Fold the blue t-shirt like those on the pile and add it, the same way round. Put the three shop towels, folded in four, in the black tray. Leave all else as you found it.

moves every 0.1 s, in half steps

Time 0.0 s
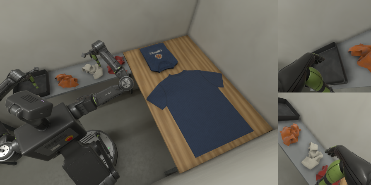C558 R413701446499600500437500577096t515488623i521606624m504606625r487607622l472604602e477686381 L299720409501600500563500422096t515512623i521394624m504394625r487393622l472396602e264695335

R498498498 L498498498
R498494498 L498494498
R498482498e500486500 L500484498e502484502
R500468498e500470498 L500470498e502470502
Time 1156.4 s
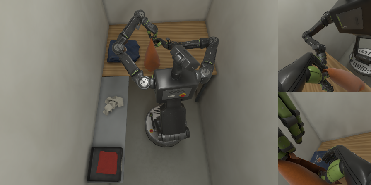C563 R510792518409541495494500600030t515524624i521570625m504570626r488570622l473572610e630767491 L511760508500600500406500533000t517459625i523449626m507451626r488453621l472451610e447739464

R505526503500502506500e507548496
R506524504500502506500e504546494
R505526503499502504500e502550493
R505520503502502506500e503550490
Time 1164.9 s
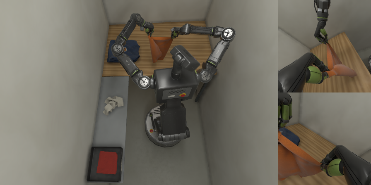C563 R556784531475597503487494599000t514542624i521550626m503547625r488547622l473549609e641727473 L506772530500600500404500471000t517459625i523449626m508451626r488453621l472451610e445742464

R527478499506500479500 L494520508500484500500e494500496
R525480500506500479500 L492516509500484500500
R521484499505500484500 L494512506503488501500
R515486499504500488500 L495510504501492502500
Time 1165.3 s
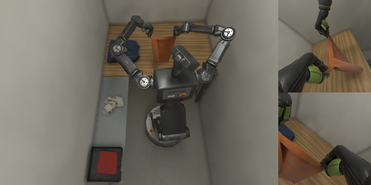C563 R561780532488599507486492599000t514542624i521550626m503547625r488547622l473549609e640723471 L505776532500600501408500462000t517459625i523449626m508451626r488453621l472451610e443742463

R508492497 L498504501
R503496497501500497500 L499500498501498502500
R501498497
hold
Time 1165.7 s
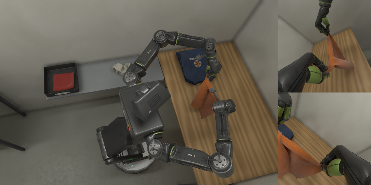C564 R641776360505599511592491537000t514542624i521550626m503547625r488547622l473549609e599719270 L628773415500600501440500580000t517459625i523449626m508451626r488453621l472451610e545739459

hold
hold
hold
hold
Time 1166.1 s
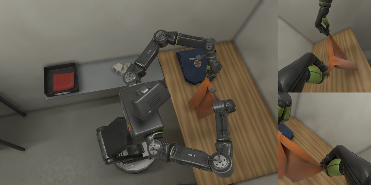C564 R641776360505599511592491537000t514542624i521550626m503547625r488547622l473549609e599719270 L628773415500600501440500580000t517459625i523449626m508451626r488453621l472451610e545739459

hold
hold
hold
hold
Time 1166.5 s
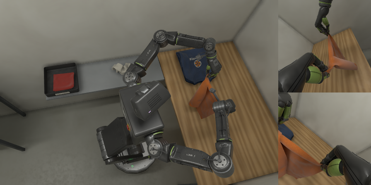C564 R641776360505599511592491537000t514542624i521550626m503547625r488547622l473549609e599719270 L628773415500600501440500580000t517459625i523449626m508451626r488453621l472451610e545739459

hold
hold
hold
hold
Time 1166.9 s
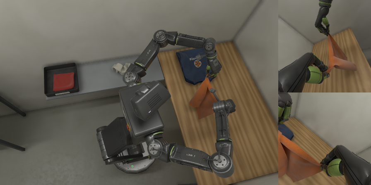C564 R641776360505599511592491537000t514542624i521550626m503547625r488547622l473549609e599719270 L628773415500600501440500580000t517459625i523448626m508451626r488453621l472451610e545739459

hold
hold
hold
hold
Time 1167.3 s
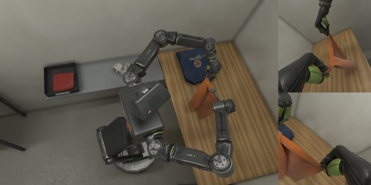C564 R641776360505599511592491537000t514542624i521550626m503547625r488547622l473549609e599719270 L628773415500600501440500580000t517459625i523448626m508451626r488453621l472451610e545739459

hold
hold
hold
hold
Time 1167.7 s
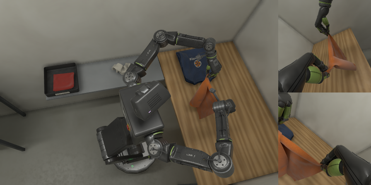C564 R641776360505599511592491537000t514542624i521550626m503547625r488547622l473549609e599719270 L628773415500600501440500580000t517459625i523448626m508451626r488453621l472451610e545739459

hold
hold
hold
hold
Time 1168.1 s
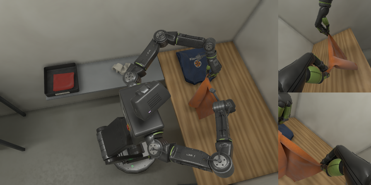C564 R641776360505599511592491537000t514542624i521550626m503547625r488547622l473549609e599719270 L628773415500600501440500580000t517459625i523448626m508451626r488453621l472451610e545739459

hold
hold
hold
hold
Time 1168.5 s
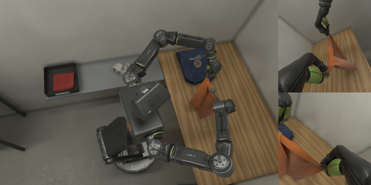C564 R641776360505599511592491537000t514542624i521550626m503547625r488547622l473549609e599719270 L628773415500600501440500580000t517459625i523448626m508451626r488453621l472451610e545739459

hold
hold
hold
R498494500498496500500 L498500500498500500500
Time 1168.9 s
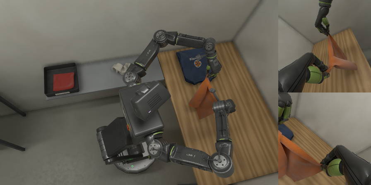C564 R641776360505599511592491537000t514542624i521550626m503547625r488547622l473549609e599719270 L628773415500600500440500580000t517459625i523448626m508451626r488453621l472451610e545739459

R496492502498490500500 L498502500498500502500
R494490505498486500500 L498504500498502502500
R494486505498482500500 L498506498498502504500
R493484507496478500500 L498506498496502504500
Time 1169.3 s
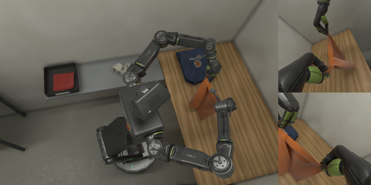C564 R640774361503599510587492548000t514543624i521550626m503547625r488547622l473549609e599720269 L628775415498600499440500580000t517459625i523448626m508451626r488453621l472451610e546740459

R491484507496476500500e500500500 L498508496496504504500
R491484507496476500500 L498510496496504504500
R493484507496476500500 L498510496496502504500
R493486507496476500500 L498508496496502504500
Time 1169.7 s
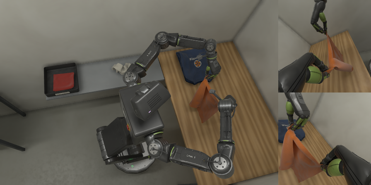C564 R639771363501600507578495563000t514543624i521550626m503547625r488547622l473549609e600721269 L628777414494600496442500582000t517459625i523448626m508451626r488453621l472451610e548742458

R493484507496476500500 L498510496497504506500
R491484509496476500500 L497510494497504506500
R491486507496476500500 L497510494496502504500
R491486507496476500500 L497510494496502504500
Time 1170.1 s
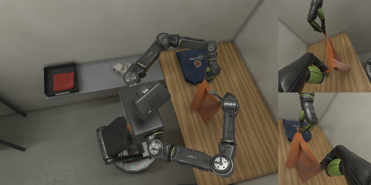C564 R637768364500600504565497576000t514543624i521550626m503547625r488547622l473549609e601722269 L628780413490599493444500583000t517459625i523448626m508451626r488453621l472451610e550744457

R491484507496476500500t506534482 L497512494496502504500
R491484509496476500500 L497512494496504504500
R491486509496476500500 L497510494496504504500
R493486507496476500500 L497512494496502504500
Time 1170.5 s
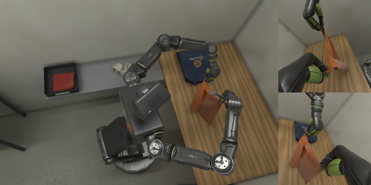C564 R636765366500600501550500586000t514543624i521550626m503547625r488547622l473549609e603724271 L628783412487599491446501584000t517459625i523448626m508451626r488453621l472451610e551746457

R493486507496476500500e507504513 L497514494497502506500
R491486507496476500500e505502516 L497512492497502506500
R491486507496476500500 L495512490497502506500
R491486507496476500500 L495514490497502506500
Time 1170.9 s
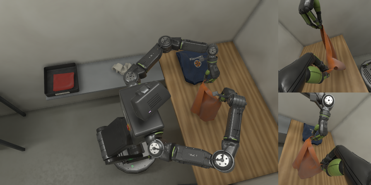C564 R635763368500600497534502594000t514543624i521550626m503547625r488547622l473549609e604725274 L627786410482598488447500585000t517459625i523448626m508451626r488453621l472451610e553748456

R491486507498476500500 L495514488497504506500
R491486507496476500500 L495514488497504506500e509504491
R493486507496476500500 L495514486497502506500
R491486507496476500500 L493514485496502504500
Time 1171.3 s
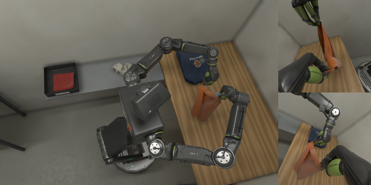C564 R633760369500600495517505598000t514543624i521550626m503547625r488547622l473549609e606726278 L626790408477596486449500586000t517459625i523448626m508451626r488453621l472451610e555749454

R491488507496476500500 L491516485496502504500
R491488507496476500500 L491516485497502506500
R491488507496476500500 L492516483497502506500
R491486507496476498500 L492516481497502506500
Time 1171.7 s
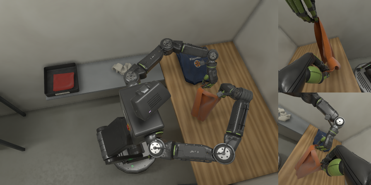C564 R632758371501600492499508600000t513543624i521550626m503547625r488547622l473549609e608727282 L625793404472595484451500587000t517459625i523448626m508451626r488453621l472451610e556752454

R491488507496476500500 L492516479497502506500
R490488505496476500500 L490518479497504506500
R490488505496476500500e501496528 L490518479497504506500
R491486507498476500500 L490518479497502506500
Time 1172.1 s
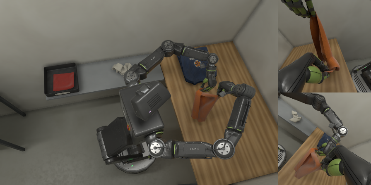C564 R631756372503599489481511598000t513543624i521550626m503547625r488547622l473549609e608727288 L623797400467593482453500588000t517459625i523448626m508451626r488453621l472451610e558755453

R491486507498478500500t506533482 L490518479497502506500
R490488505496478500500 L490518479498502504500
R490490505496480500500 L490516481498502504500
R492492505496484500500 L493512485498502504500
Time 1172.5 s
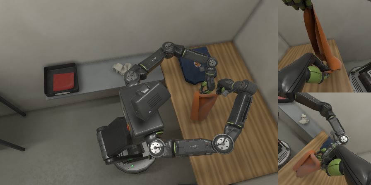C564 R629754374504599488466513593000t513544624i521550626m503547625r488547622l473549609e609727293 L622801395463591481454500589000t517459625i523448626m508451626r488453621l472451610e559757452

R494492503498488500500 L495510488
L495506492498500502500
hold
L496498498500500500500
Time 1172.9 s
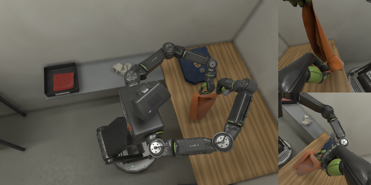C564 R629754374505599487463514592000t513544624i521550626m503547625r488547622l473549609e609727295 L621802394462590480454500589000t517459625i523448626m508451626r488453621l472451610e560759451

hold
L498500500
hold
hold
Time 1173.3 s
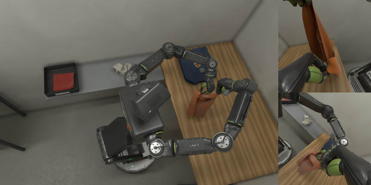C564 R629754374505599487463514592000t513544624i521550626m503547625r488547622l473549609e609727295 L621802394462590480454500589000t517459625i523448626m508451626r488453621l472451610e560759451

hold
hold
hold
hold
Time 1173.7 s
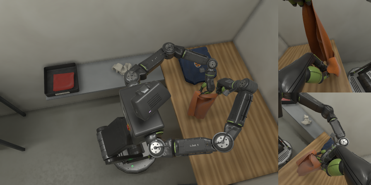C564 R629754374505599487463514592000t513544624i521550626m503547625r488547622l473549609e609727295 L621802394462590480454500589000t517459625i523448626m508451626r488453621l472451610e560759451

hold
hold
hold
hold
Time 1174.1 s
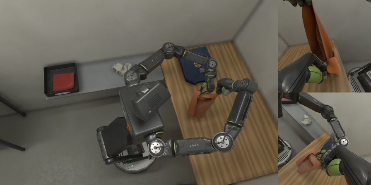C564 R629754374505599487463514592000t513544624i521550626m503547625r488547622l473549609e609727295 L621802394462590480454500589000t517459625i523448626m508451626r488453621l472451610e560759451

hold
hold
hold
hold
